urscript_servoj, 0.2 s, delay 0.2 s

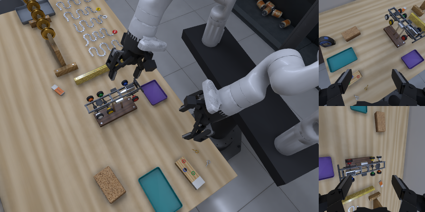R joints 32 27 8 77 -2 48 73, 639 -48 256, 45 17 -88, 88 10 47, 85. L joints -5 9 -29 116 14 22 -13, 519 158 216, 54 -20 -82, -35 -94 0, 85. Camera 744 364 828, -25 -41 -88, -91 40 7
servoj([0.5660, 0.4700, 0.1470, 1.3379, -0.0343, 0.8400, 1.2812]) # right
rq_move(1) # right
servoj([-0.0847, 0.1523, -0.4990, 2.0219, 0.2497, 0.3815, -0.2347]) # left
rq_move(1) # left

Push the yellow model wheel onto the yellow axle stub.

halt
